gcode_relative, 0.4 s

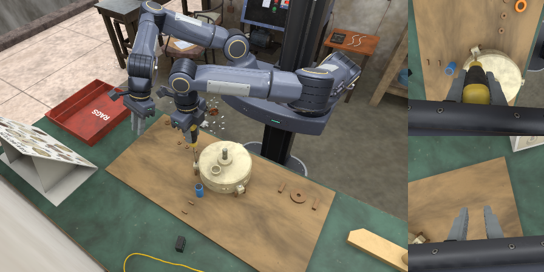R 570 -290 1045, 34 -6 -94, -17 -99 0, 24. L 513 -96 1071, 0 0 -100, -100 1 0, 29. Base. Camera 917 270 1673, -52 -41 -75, -56 83 -7

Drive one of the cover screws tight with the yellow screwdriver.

T2 G91 G1 X0.9 Y0.5 Z0.0 A0.0 B0.0 C-50.1 S0.1
